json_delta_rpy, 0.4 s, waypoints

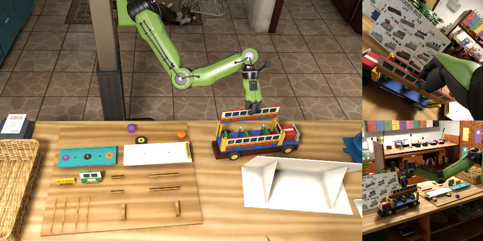R 499 -536 203, -1 -2 -100, 2 -100 1, 0, tips 14 38 124, 24 53 125, 6 54 125, -10 43 55. Base. Camera 53 -1509 1172, 11 69 -72, 99 -11 4

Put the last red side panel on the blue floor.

{"arm": {"position": {"x": 0.4, "y": -0.8, "z": -4.1}, "rotation": {"roll": 0.2, "pitch": 0.4, "yaw": -0.1}, "thumb": {"thumb_x": 1.4, "thumb_y": 11.6, "thumb_z": -3.8}, "index": {"index_x": -1.9, "index_y": -6.4, "index_z": -2.3}, "middle": {"middle_x": 0.2, "middle_y": -4.9, "middle_z": -2.2}, "ring": {"ring_x": 0.0, "ring_y": -0.4, "ring_z": 0.2}}}
